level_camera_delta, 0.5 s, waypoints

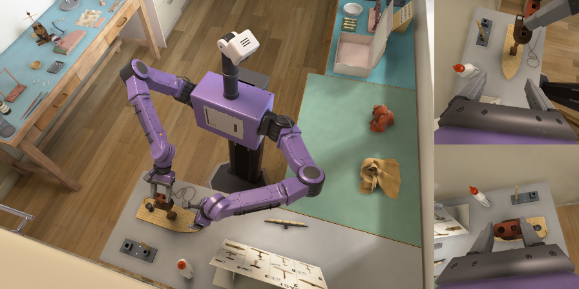R -308 1073 426, -18 81 -55, -96 -1 30, 54. L -160 1080 347, -48 87 15, 30 0 95, 82. Base. Camera 1380, -6 85 53, 100 7 0

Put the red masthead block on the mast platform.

R500510500500500500484 L500500500 B500500500
